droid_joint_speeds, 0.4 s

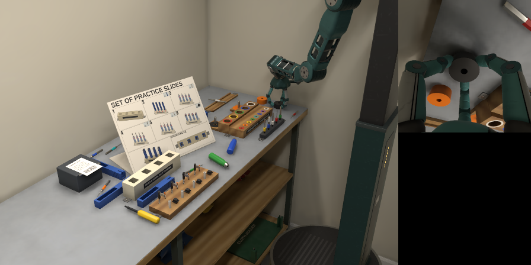R joints 28 14 74 -37 -70 -111, 412 -249 21, -1 0 -100, -1 100 0, 43, tips 0 -30 152, 25 14 152, -26 15 152. Torso joints 845. Base. Camera -438 1646 922, 52 -72 -46, -82 -57 -2

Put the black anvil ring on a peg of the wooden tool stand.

[0.00, -0.03, 0.36, 0.06, -0.26, -0.20, 0.81, 0.000, 0.000, 0.000, 0.000, 0.000, 0.000, 0.000, 0.000, 0.000, 0.000, 0.000, 0.000, 0.000]
